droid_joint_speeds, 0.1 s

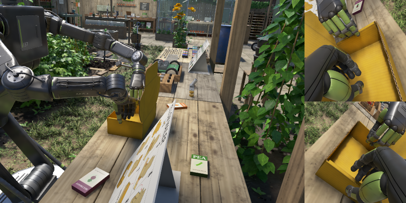R joints 56 30 -48 58 95 -79 -75, 562 -172 90, 0 11 -99, 4 99 11, 23, tips 15 31 125, 21 77 128, 4 61 125, -13 63 121, -28 65 109. L joints 73 15 -84 52 112 -55 -61, 583 -2 95, 2 -9 -100, -11 99 -9, 11, tips 16 -37 122, 21 -61 124, 4 -64 125, -13 -63 122, -27 -65 109. Torso joints 443. Base. Camera 762 -1018 514, -8 93 -37, 99 11 5

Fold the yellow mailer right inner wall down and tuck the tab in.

[0.08, 0.07, 0.06, 0.16, 0.07, -0.13, 0.16, 0.81, 0.000, 0.000, 0.000, 0.000, -0.084, -0.009, 0.000, 0.000, 0.000, 0.000, 0.000, 0.000, 0.000, 0.000, 0.000, 0.05, 0.22, 0.03, -0.15, 0.27, -0.41, -0.61, 0.92, 0.000, 0.000, 0.000, 0.000, 0.000, 0.000, 0.000, 0.000, 0.000, 0.000, 0.000, 0.000, 0.000, 0.000, 0.000, -0.001, 0.000, 0.000, 0.00]
